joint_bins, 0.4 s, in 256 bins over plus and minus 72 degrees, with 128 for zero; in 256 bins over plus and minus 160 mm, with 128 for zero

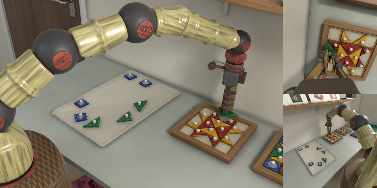R joints 10 57 13 45 0 64 53, 832 -136 75, 0 0 -100, -89 -46 0, 11. Torso joints 166. Base. Camera -62 -757 832, 51 66 -56, 80 -61 1

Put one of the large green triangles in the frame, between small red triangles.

128 128 129 129 128 125 127 16 128 128 128 128
